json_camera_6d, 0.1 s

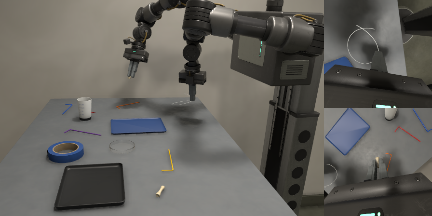R -146 -158 1420, -24 97 -7, -91 -20 37, 8. L 136 -45 1324, 5 92 40, 92 12 -38, 0. Base. Camera 1317, 3 -95 -31
{"right": {"position": [-0.146, -0.158, 1.420], "rotation": [-0.346, -0.151, -0.926, -0.906, -0.200, 0.372], "gripper": 0.008}, "left": {"position": [0.136, -0.045, 1.324], "rotation": [0.395, -0.383, 0.835, 0.917, 0.117, -0.380], "gripper": 0.000}, "base": [0.000, 0.000, 0.000]}

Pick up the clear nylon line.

{"right": {"position": [-0.122, -0.153, 1.414], "rotation": [-0.168, -0.156, -0.973, -0.961, -0.193, 0.197], "gripper": 0.000}, "left": {"position": [0.135, -0.046, 1.312], "rotation": [0.389, -0.460, 0.798, 0.915, 0.097, -0.390], "gripper": 0.000}, "base": [0.000, 0.000, 0.000]}
